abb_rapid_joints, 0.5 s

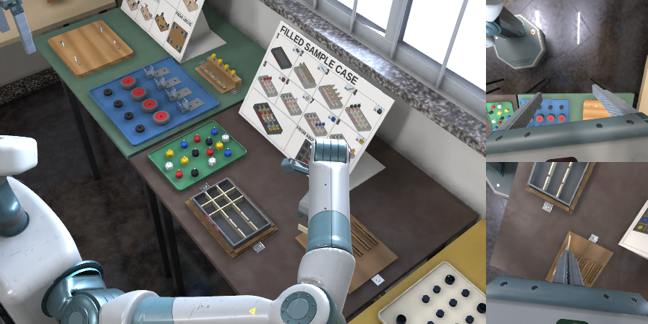R joints 132 55 -120 100 -67 92 -60, 561 -384 71, 1 -1 -100, 99 17 0, 2. L joints 14 136 6 98 138 -102 10, 352 504 276, 0 0 -100, 0 100 0, 128. Torso joints 378. Base. Camera -54 -776 1093, 47 49 -74, 71 -70 -1
T_ROB_R: MoveAbsJ [132.4,54.9,-119.7,100.3,-66.9,92.3,-60.1], vmax, fine, tool0;
T_ROB_R: g_MoveTo 1.8;
T_ROB_L: MoveAbsJ [14.0,135.5,5.7,97.7,138.2,-102.3,9.7], vmax, fine, tool0;
T_ROB_L: g_MoveTo 128.0;
Set_torso [378.2];
Set_base [0.0,0.0,0.0];

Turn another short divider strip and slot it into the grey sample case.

T_ROB_R: MoveAbsJ [130.3,48.6,-111.6,111.1,-62.6,90.2,-82.9], vmax, fine, tool0;
T_ROB_R: g_MoveTo 0.0;
T_ROB_L: MoveAbsJ [14.0,135.5,5.7,97.9,138.2,-102.2,9.8], vmax, fine, tool0;
Set_torso [379.2];
Set_base [0.0,0.1,0.0];
